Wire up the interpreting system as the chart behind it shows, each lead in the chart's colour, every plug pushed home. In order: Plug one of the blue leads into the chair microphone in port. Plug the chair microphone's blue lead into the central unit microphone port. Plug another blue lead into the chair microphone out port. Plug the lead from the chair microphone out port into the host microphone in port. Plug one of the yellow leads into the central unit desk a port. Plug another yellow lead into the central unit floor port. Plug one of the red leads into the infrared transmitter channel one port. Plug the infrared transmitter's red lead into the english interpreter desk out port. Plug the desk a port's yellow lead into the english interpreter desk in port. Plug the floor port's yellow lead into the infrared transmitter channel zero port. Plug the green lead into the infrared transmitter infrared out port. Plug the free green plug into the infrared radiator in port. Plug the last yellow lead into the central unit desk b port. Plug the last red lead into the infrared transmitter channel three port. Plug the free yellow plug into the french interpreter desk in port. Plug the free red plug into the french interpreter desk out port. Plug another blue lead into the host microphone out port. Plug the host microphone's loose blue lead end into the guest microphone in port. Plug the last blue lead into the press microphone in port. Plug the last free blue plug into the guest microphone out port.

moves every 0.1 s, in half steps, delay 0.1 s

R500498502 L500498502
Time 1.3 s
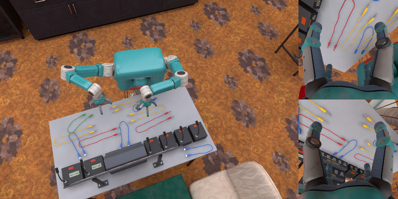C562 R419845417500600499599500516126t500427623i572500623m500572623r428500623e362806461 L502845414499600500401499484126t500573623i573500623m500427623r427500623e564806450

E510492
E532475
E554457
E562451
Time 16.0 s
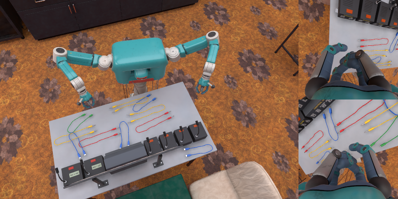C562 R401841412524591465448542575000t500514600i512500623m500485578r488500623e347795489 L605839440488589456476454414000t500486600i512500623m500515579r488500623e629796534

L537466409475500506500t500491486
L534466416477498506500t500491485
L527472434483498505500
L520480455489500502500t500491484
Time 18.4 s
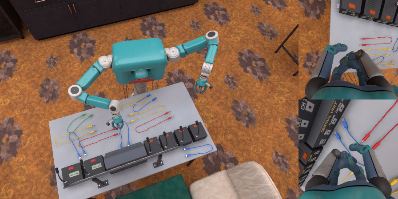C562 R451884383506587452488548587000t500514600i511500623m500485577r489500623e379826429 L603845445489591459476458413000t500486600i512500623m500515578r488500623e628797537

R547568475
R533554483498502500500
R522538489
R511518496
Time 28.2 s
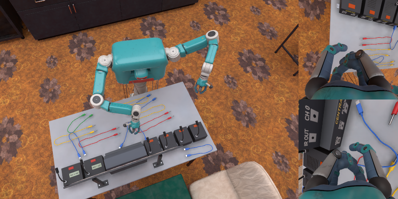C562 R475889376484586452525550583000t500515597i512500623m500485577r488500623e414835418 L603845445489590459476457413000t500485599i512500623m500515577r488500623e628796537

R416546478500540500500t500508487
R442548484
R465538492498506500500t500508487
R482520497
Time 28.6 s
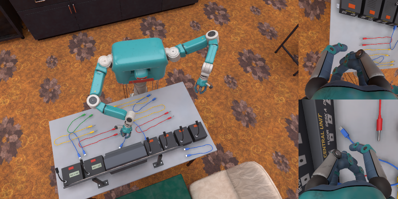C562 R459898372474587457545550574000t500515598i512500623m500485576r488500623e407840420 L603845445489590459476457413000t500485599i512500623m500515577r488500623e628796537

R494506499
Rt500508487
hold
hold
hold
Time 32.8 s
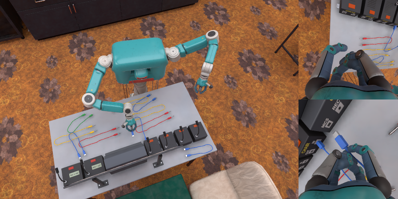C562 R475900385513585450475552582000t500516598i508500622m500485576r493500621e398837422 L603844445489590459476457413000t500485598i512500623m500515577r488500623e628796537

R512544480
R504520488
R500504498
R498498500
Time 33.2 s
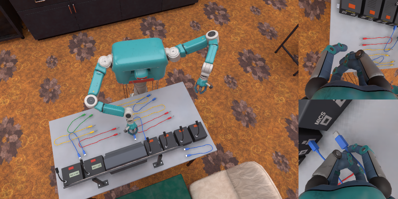C562 R477909382516586451470551580000t500516597i508500622m500485576r493500621e400843422 L603845445489590459476457413000t500485599i512500623m500515577r488500623e628796537

hold
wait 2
R507500485496498499500
R513502470494498501500
R516502466
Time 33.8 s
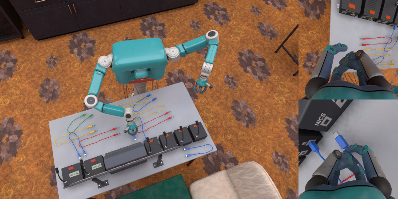C562 R478909380517585450470552580000t500516597i508500622m500485576r493500621e401843422 L603844445489590459476457413000t500485598i512500623m500515577r488500623e628796537

R513500472
R507498485498500500500
hold
hold
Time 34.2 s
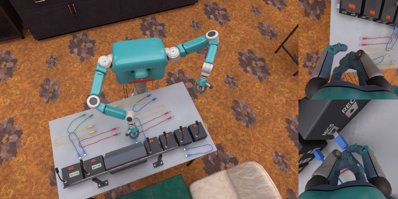C562 R480910374516584449469553579000t500516598i508500622m500485576r493500621e405844421 L603845445489590459476457413000t500485599i512500623m500515577r488500623e628796537

hold
R498498498502498502500
R499496496506496503500
R503496494
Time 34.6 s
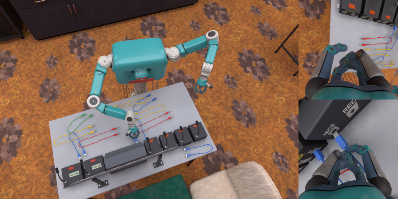C562 R480910374516585449468553578000t500516597i508500622m500485576r493500621e405843421 L603845445489590459476457413000t500485599i512500623m500515576r488500623e628796537

R503496494
R503498494
R503496492
R503496492
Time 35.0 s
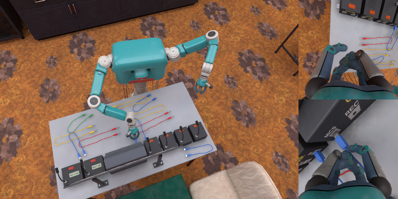C562 R481910372516586451467551579000t500516597i508500622m500485576r493500621e406843421 L603845445489590459476457413000t500485598i512500623m500515577r488500623e628796537

R503496492
hold
hold
R501498496
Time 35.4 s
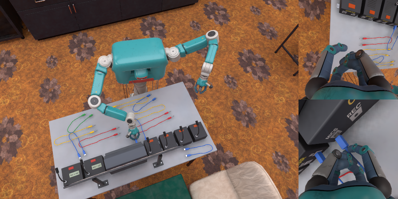C562 R481909372516586451467551579000t500516598i508500622m500485576r493500621e407843421 L603844445489590459476457413000t500485599i512500623m500515576r488500623e628796537

hold
hold
R501496492
R504496487
R505496483
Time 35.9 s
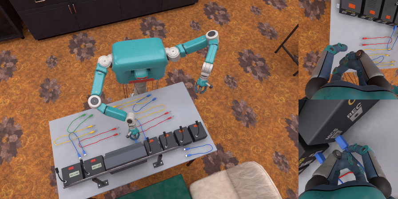C562 R481910371516586451467551579000t500516597i508500622m500485576r493500621e407843421 L603844445489590459476457413000t500485598i512500623m500515577r488500623e628796537

R506496479
R506496475
R508496475
R508496475
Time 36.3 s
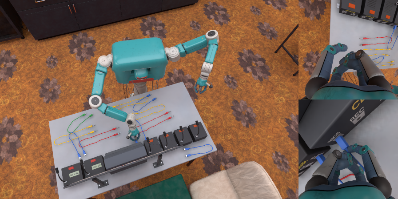C562 R482910369516586452467550580000t500516597i508500621m500485576r493500621e409843420 L603844445489590459476457413000t500485599i512500623m500515576r488500623e628796537

R509496471
hold
hold
R508494479
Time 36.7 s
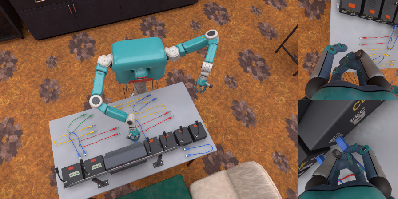C562 R482910369515587453467550580000t500516598i508500621m500485576r493500621e410843420 L603844446489590458476457413000t500485598i512500623m500515576r488500623e628796537

R504494487e500492498
R501496494
R498496500
R498498500
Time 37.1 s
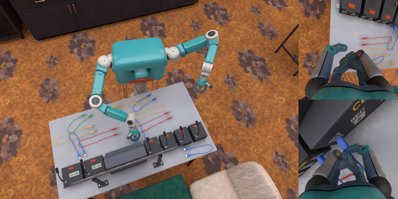C562 R482910369516586452467551580000t500516597i508500621m500485576r493500621e409842420 L603844445489590459476457413000t500485598i512500623m500515576r488500623e628796537

hold
hold
Ri505500500r495500500
Ri507500500r493500500
hold
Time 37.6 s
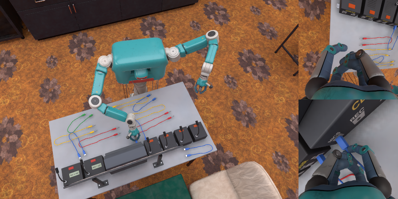C562 R482910370516586451467551579000t500516598i508500621m500485576r492500621e408842420 L603844445489590459476457413000t500485599i512500623m500516576r488500623e628796537

Ri506500500r493500500
Ri501500501r499500501
Ri499500502r501500502
Ri497500501r504500501
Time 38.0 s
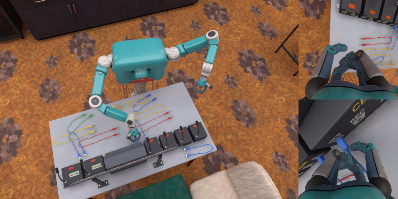C562 R482910369516586451467551579000t500516598i515500621m500484575r485500621e409842420 L603845445489590459476457413000t500485598i512500623m500515576r488500623e628796537

Ri497500501r503500501
hold
R500496502
hold
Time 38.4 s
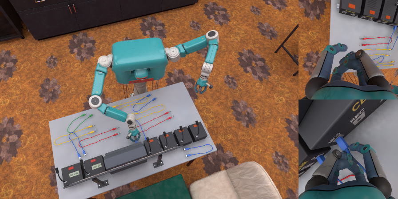C562 R482910369516586451467551579000t500516597i512500623m500485576r488500623e409842420 L603845445489590459476457413000t500485599i512500623m500516576r488500623e628796537

hold
R497478508
R495458515
R494438525
R494428536
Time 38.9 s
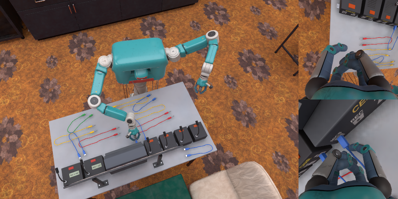C562 R481905371516586451467551579000t500516598i512500623m500484575r488500623e407840420 L603845445489590459476457413000t500485598i512500623m500515576r488500623e628796537

R497424554
R500430571
R505448578e490470498
R510466577
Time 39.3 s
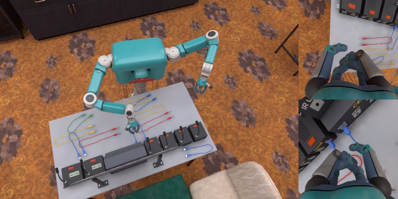C562 R481891382516586451467552579000t500515597i512500623m500485576r488500623e401832420 L603845445489590459476457413000t500485599i512500623m500515576r488500623e628796537

R511480567
R510486550
R505492529
hold
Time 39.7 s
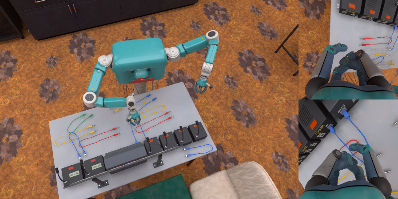C562 R483886396516586451467552579000t500516598i512500623m500484575r488500623e402830419 L603845445489590459476457413000t500485598i512500623m500515576r488500623e628796537

hold
hold
hold
B500500501
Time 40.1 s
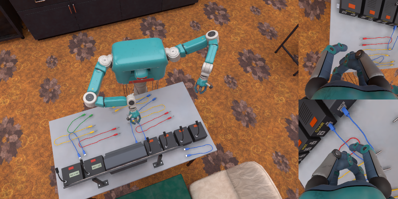C562 R483885397516586451467551579000t500515598i512500623m500484575r488500623e403830419 L603845445489590459476457413000t500485598i512500623m500515576r488500623e628796537

B500500509
B500500524
L501498504 B500500541
R502496502 B500501554
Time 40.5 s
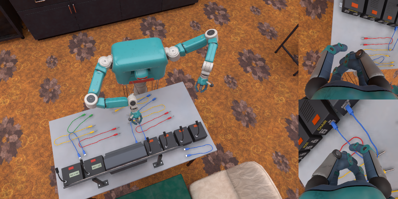C562 R488885397518586452464551578000t500516597i512500623m500485575r488500623e405830417 L606845450491591459480458412000t500485599i512500623m500516576r488500623e627796541

L501498502 B500503563
R502498499 B500504569
B501506569
B501508562
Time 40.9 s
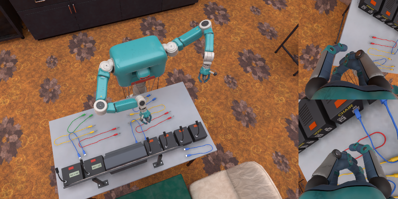C562 R509885399527586456450551569000t500516598i512500623m500484575r488500623e422830404 L615845473499590457497457410000t500485598i512500623m500515576r488500623e619796565

L500498500 B500510549
B500512536
B500513523
L501498498
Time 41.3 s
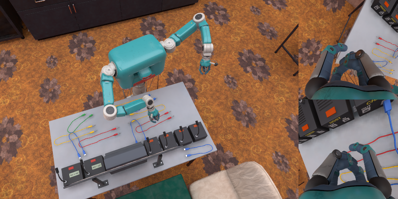C562 R524885402533586460441551562000t500516597i512500623m500485575r488500623e440830394 L618844490505590458509457410000t500485599i512500623m500515576r488500623e609796584

R496498500 L499498497
hold
hold
hold
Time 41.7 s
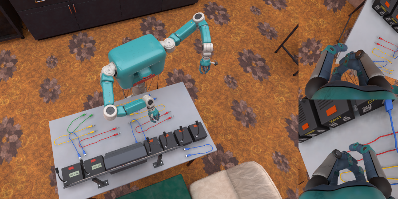C562 R523885402533586460440551562000t500516598i512500623m500484575r488500623e440830394 L618844491505590458509457410000t500485598i512500623m500515576r488500623e608796585

hold
hold
hold
hold
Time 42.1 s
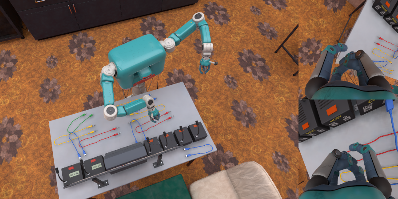C562 R523885402533586460440551562000t500515598i512500623m500484575r488500623e440830394 L618845491505590458509457410000t500485598i512500623m500515576r488500623e608796586

hold
R476498493 B500500500
R448496485
R421494480
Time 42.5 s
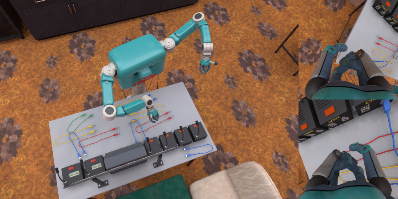C562 R520886402533586461440551561000t500516597i511500623m500484575r488500623e438830394 L618845492505591458510458410000t500485599i512500623m500516576r488500623e607796587

R404496470
R392500463502502501500e383480509 L500498496
R384498463500504500500e376468519
R382496466500504500500
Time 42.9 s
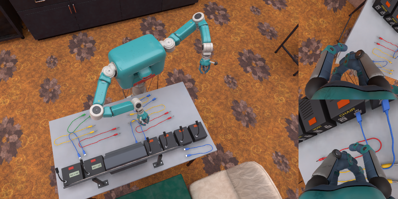C562 R499885394533586460441551562000t500516598i511500623m500484575r488500623e417827394 L618845491505591458510458410000t500485598i512500623m500515576r488500623e607796586

R385496466503504499500
R384496463503504499500 L500498500
R384496463500504500500
R384496463500506500500
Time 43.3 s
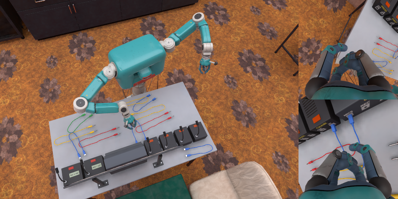C562 R474885386532586460443551564000t500516597i511500623m500485575r488500623e390819403 L618844491505590458510457410000t500485599i512500623m500515576r488500623e608797586

R384496463
R385496461500504500500
R387496463500506500500
R386496464 L499498502
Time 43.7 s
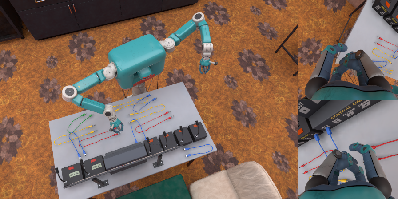C562 R449885378531586459445551566000t500516598i511500623m500484575r488500623e372809419 L618844491505590458510457410000t500485598i512500623m500515576r488500623e608797586

R384498463503504499500
R385496462503504499500
R385496462500504500500
R387498463500504500500 L501498503
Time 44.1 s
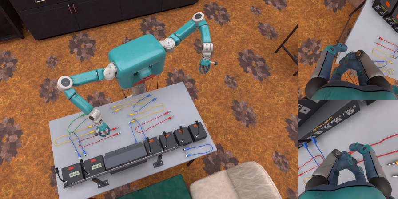C562 R424884370530586459448550569000t500516598i511500623m500484575r488500623e364800433 L618845491505590458510457410000t500485598i512500623m500515576r488500623e608797586

R387498463502504501500
R387496463500504500500
R385496462500504500500e490506513
R385498462
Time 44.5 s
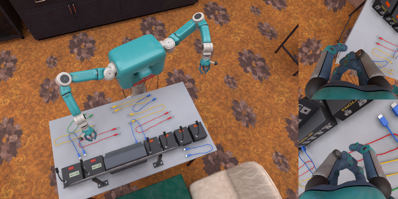C562 R398884362528586458451550571000t500516597i511500623m500484575r488500623e362797439 L618845491505590458509457410000t500485599i512500623m500516576r488500623e608797586

R389502464501502498500
R390516466
R395528465500502500500
R413548471
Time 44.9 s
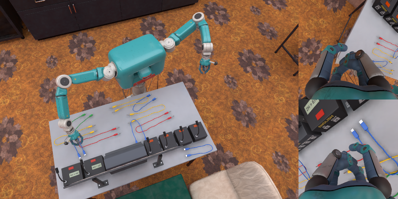C562 R374887354528587459452550572000t500516598i512500623m500484575r488500623e362800438 L618845491505590458510457410000t500485598i512500623m500515576r488500623e608796586

R432558478
R454554484
R471540490
R486522496
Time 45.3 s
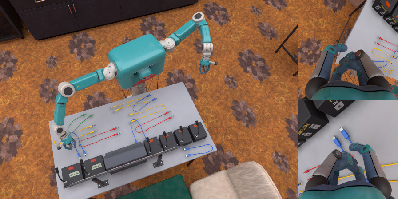C562 R361898349527587459452550573000t500516597i512500623m500484575r488500623e366808427 L618845491505590458509457410000t500485599i512500623m500515576r488500623e608796586

hold
hold
R501496503500502500500
hold
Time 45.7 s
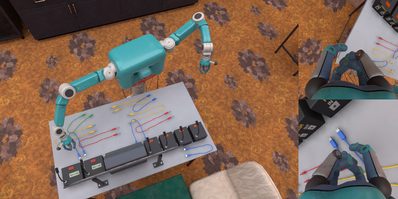C562 R360900349527587458452550573000t500516597i511500623m500484575r488500623e367810425 L618845491505590458510457410000t500485598i512500623m500515576r488500623e608796586

hold
R512516491
R525536482500502500500
R531548476
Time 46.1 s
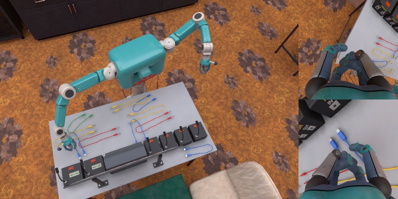C562 R362903348527587458453550573000t500516598i511500623m500484575r488500623e367811424 L618845491505590458509457410000t500485598i512500623m500515576r488500623e608796586

R528550477499502497500
R518546485
R508538495500502500500
R502520501
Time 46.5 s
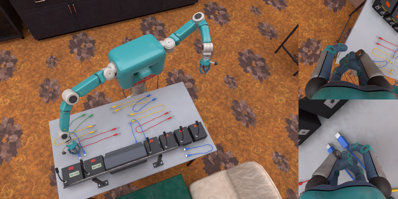C562 R366913344527586458455550574000t500516597i512500623m500484575r488500623e371819418 L618845491505590458509457410000t500485599i512500623m500516575r488500623e608796586

hold
Ri501500501
hold
R500500500i492500498r509500497
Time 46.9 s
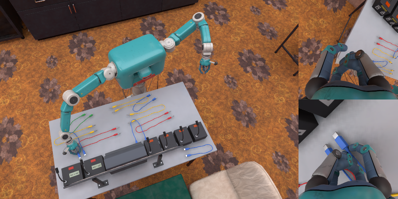C562 R367915344527586458455550574000t500516598i511500623m500484575r489500623e371821418 L618845491505590458509457410000t500485598i512500623m500515576r488500623e608796586

Ri499500500r514500492
Ri486500492r514500492
Ri486500492r513500492
Ri486500492r513500492
